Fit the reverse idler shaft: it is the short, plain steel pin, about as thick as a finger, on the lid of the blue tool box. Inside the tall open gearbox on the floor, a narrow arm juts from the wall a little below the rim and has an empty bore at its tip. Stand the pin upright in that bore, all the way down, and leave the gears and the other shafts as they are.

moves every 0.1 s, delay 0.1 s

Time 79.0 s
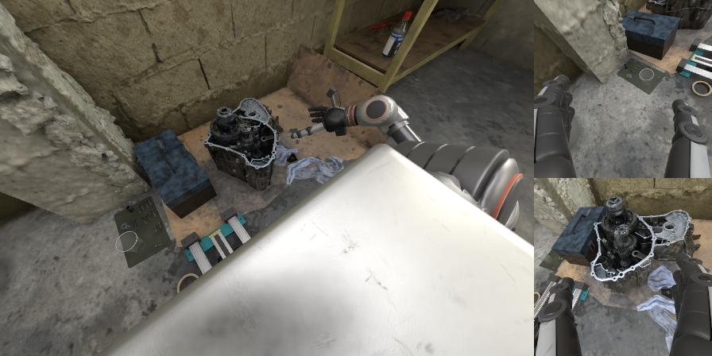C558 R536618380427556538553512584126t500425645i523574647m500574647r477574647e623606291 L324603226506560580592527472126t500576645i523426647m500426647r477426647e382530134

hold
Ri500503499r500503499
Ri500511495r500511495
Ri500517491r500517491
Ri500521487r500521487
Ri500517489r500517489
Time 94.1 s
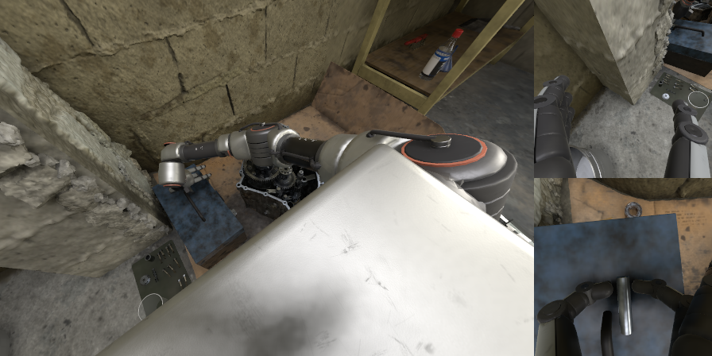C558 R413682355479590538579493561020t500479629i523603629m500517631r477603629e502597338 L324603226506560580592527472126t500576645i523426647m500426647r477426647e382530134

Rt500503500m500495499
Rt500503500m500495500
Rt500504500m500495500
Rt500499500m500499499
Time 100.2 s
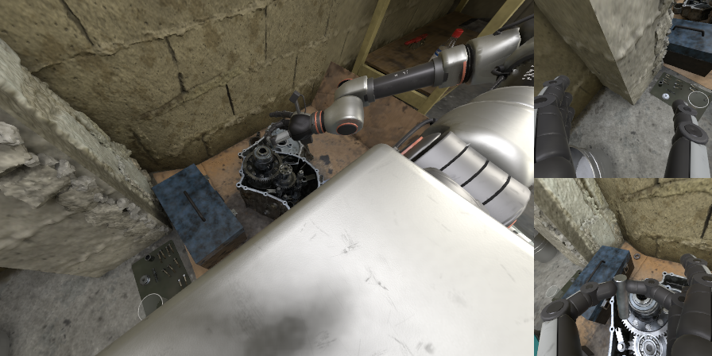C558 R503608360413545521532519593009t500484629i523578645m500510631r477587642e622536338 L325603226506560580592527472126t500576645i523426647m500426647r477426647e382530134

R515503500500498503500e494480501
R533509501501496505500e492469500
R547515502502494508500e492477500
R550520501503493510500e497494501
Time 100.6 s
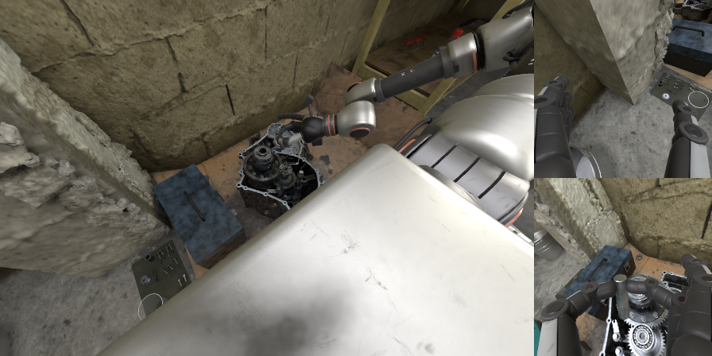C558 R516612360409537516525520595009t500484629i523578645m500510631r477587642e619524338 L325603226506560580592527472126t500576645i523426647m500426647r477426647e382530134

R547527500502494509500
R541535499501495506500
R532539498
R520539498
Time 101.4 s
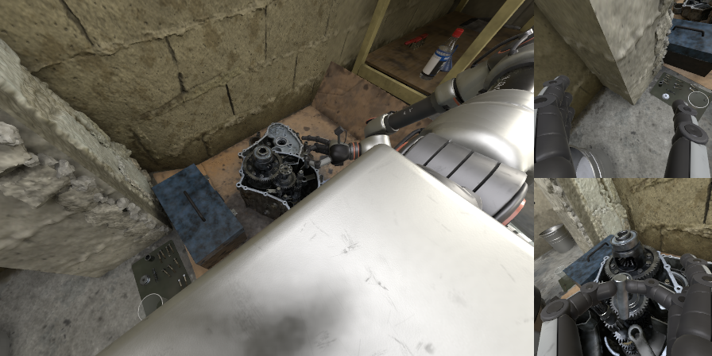C558 R537637359404528509515520597009t500484629i523578645m500510631r477587642e622543339 L324603226506560580592527472126t500576645i523426647m500426647r477426647e382530134

R500501500
hold
hold
Ri500511495m500473477r500507495
Ri500518490
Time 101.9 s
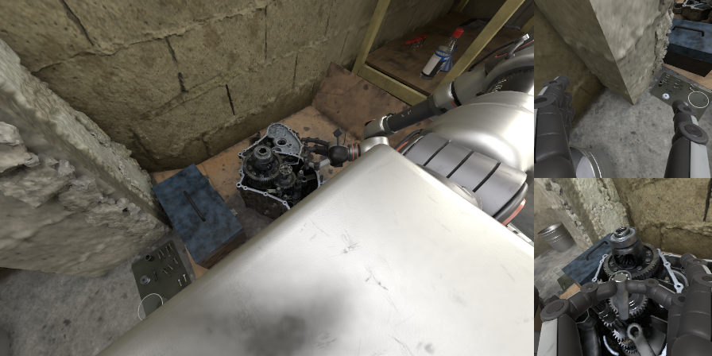C558 R537638359405528510516520597009t500484629i523580644m500510631r477587641e622545339 L324603226506560580592527472126t500576645i523426647m500426647r477426647e382530134

R500500500i500517489
Ri500514489r500507495
Ri500511491r500507495
Rr500507495
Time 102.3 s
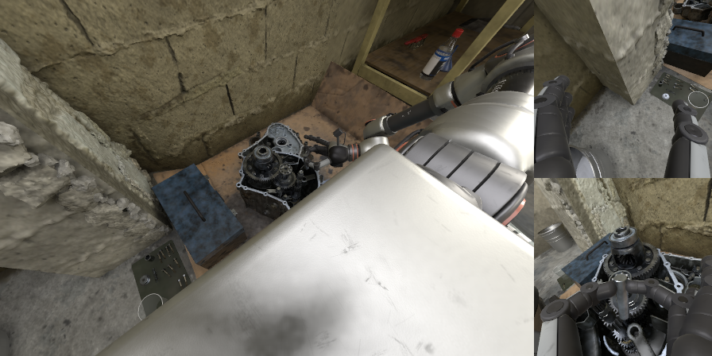C558 R537638359405528510516520597009t500484629i523598633m500510631r477592638e622545339 L324603226506560580592527472126t500576645i523426647m500426647r477426647e382530134

Rr500506495
Rr500506495
hold
hold
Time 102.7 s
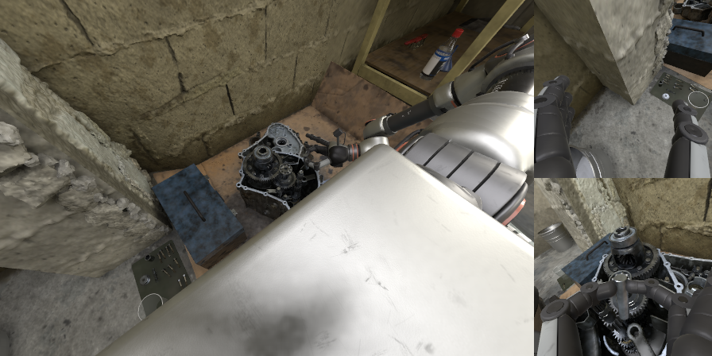C558 R537638359405528510516520597009t500484629i523604628m500510631r477599632e622545339 L324603226506560580592527472126t500576645i523426647m500426647r477426647e382530134

R500507499
R501515499
R501522499
R501525499500500499500
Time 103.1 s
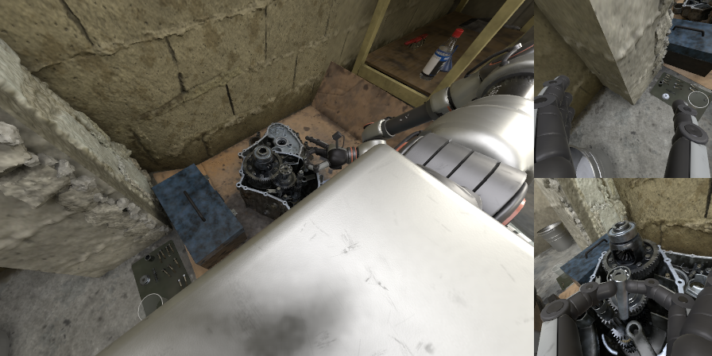C558 R537644359404528510516520597009t500484629i523604628m500510631r477601630e623551338 L324603226506560580592527472126t500576645i523426647m500426647r477426647e382530134

R501526499
R501524499500500499500
R501519499
R501514500500500498500
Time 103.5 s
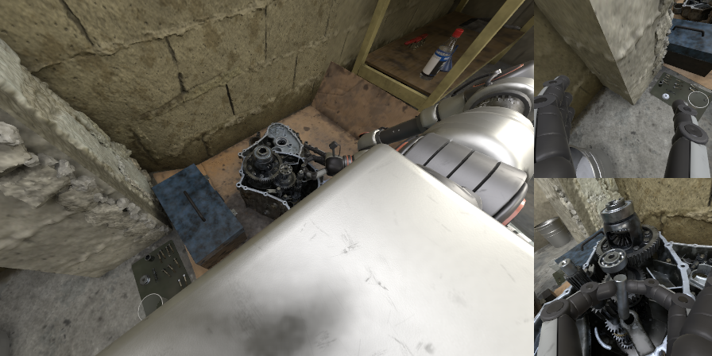C558 R537654359405529509516520597009t500484629i523604628m500510631r477601630e623561336 L324603226506560580592527472126t500576645i523426647m500426647r477426647e382530134

R501510500
R500506500
R499504500
R498503502
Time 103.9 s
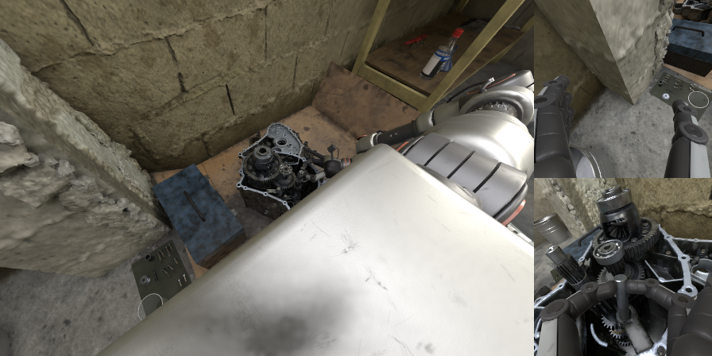C558 R537657359405530509516520597009t500484629i523604628m500510631r477601630e623564336 L324603226506560580592527472126t500576645i523426647m500426647r477426647e382530134

R498503503
R498502502501500501500
R501501499505500505500
R504500497510500510500
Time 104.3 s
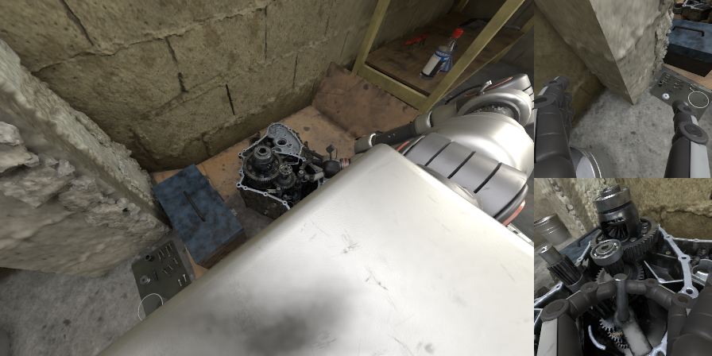C558 R537658359404527510515518597009t500484629i523604628m500510631r477602630e623566335 L325603226506560580592527472126t500576645i523426647m500426647r477426647e382530134

R506500495512500513500
R506501495513500513500
R506502494513500512500
R506503495511500511500
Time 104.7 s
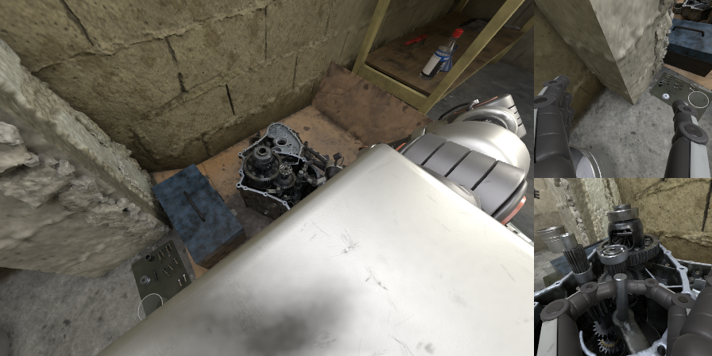C558 R539657357401506513513502599009t500484629i523604628m500510631r477602630e622576331 L324603226506560580592527472126t500576645i523426647m500426647r477426647e382530134

R504503497
R502502499
R500501500499500500500
R500501500
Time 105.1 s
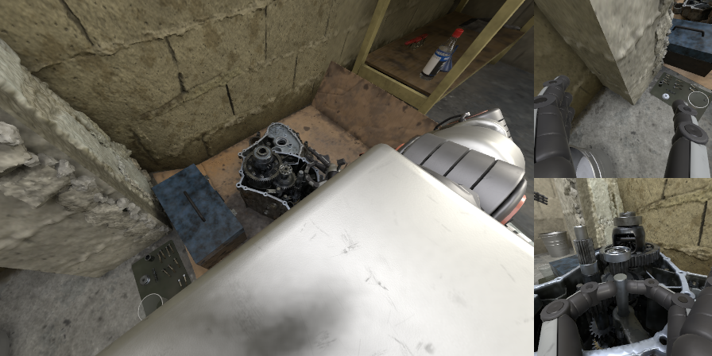C558 R540658356401500513513499599008t500484629i523604628m500510631r477602630e622580330 L324603226506560580592527472126t500576645i523426647m500426647r477426647e382530134

hold
hold
hold
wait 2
R501500499
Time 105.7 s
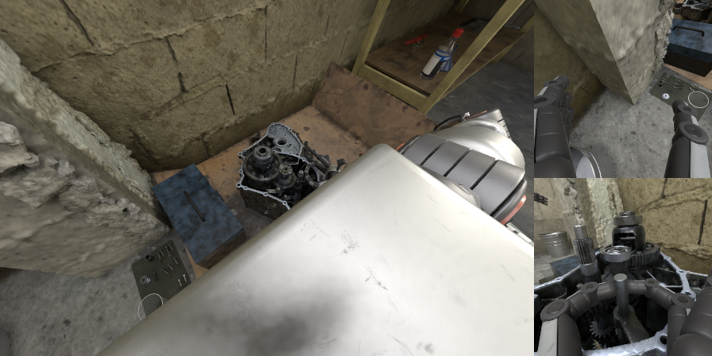C558 R540658356401500513513499599008t500484628i523604628m500510631r477602630e622580330 L324603226506560580592527472126t500576645i523426647m500426647r477426647e382530134

hold
hold
hold
R500503500500500499500
R500506500499500497500
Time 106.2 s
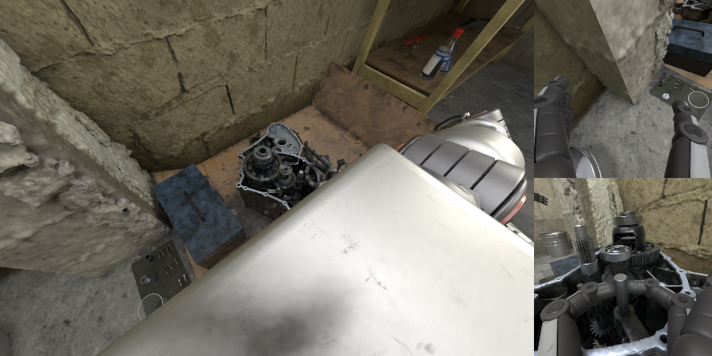C558 R540659356401500513513499599008t500484628i523604628m500510631r477602630e622580330 L324603226506560580592527472126t500576645i523426647m500426647r477426647e382530134

R501508499498500493500
R501507499498500490500
R500506500498500488500
R501506500498500488500
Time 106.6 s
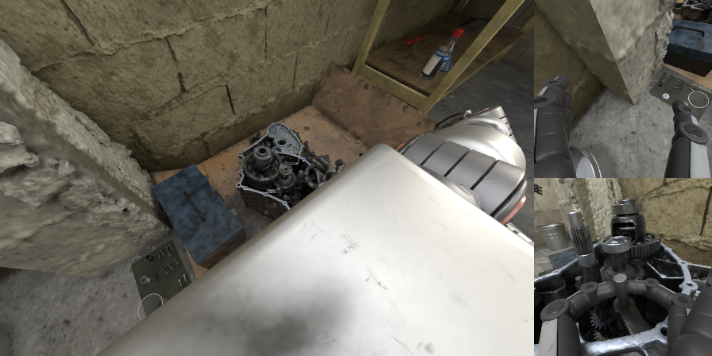C558 R540662356402511513513500599009t500484629i523604628m500510631r477602630e622576331 L324603226506560580592527472126t500576645i523426647m500426647r477426647e382530134

R501505500499500490500
R501503500499500493500
R502502499499500496500
hold
